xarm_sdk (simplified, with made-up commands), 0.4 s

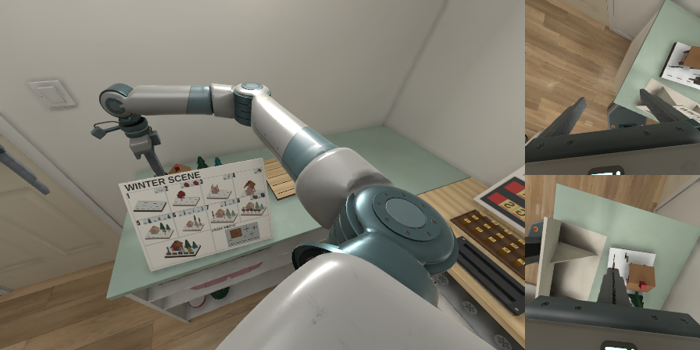R 684 -147 187, -5 1 -100, 93 -35 -5, 2. L 684 161 308, 0 0 -100, 9 -100 0, 128. Base. Head -47 44. Camera 113 -59 630, 49 -53 -70, -73 -68 0
right.set_servo_cartesian([683.7, -147.0, 186.6, -177.0, 0.3, 69.4])
right.set_gripper_position(16)
left.set_servo_cartesian([684.0, 161.4, 308.1, -179.7, 0.3, 5.0])
left.set_gripper_position(850)
base.move(0.0, 0.0, 0.0)
head.move(-47.1, 44.1)

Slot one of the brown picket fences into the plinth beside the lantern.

right.set_servo_cartesian([684.7, -143.8, 83.7, -177.2, 0.0, 69.4])
right.set_gripper_position(2)
left.set_servo_cartesian([683.7, 160.8, 308.3, -179.7, 0.3, 5.0])
base.move(0.0, -0.1, 0.0)
head.move(-47.0, 44.0)
